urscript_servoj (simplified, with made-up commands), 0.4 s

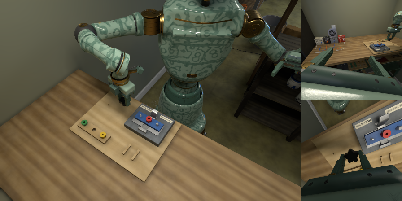R joints 108 68 -86 112 -127 122 -135, 460 -347 120, -1 -1 -100, 68 73 -1, 41. L joints 11 49 35 135 -102 72 -50, 449 291 258, 70 -69 -17, -71 -66 -25, 110. Torso joints 245. Base. Camera 971 -220 750, -63 -1 -78, -3 100 0
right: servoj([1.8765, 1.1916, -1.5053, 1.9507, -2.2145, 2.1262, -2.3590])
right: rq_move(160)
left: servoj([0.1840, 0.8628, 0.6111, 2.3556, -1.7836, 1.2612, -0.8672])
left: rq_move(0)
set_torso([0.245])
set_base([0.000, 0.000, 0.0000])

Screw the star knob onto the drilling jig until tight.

right: servoj([1.8987, 0.9863, -1.5455, 1.8561, -2.1765, 2.0685, -2.7156])
right: rq_move(181)
left: servoj([0.1845, 0.8629, 0.6115, 2.3553, -1.7825, 1.2617, -0.8681])
set_base([0.000, 0.000, 0.0006])
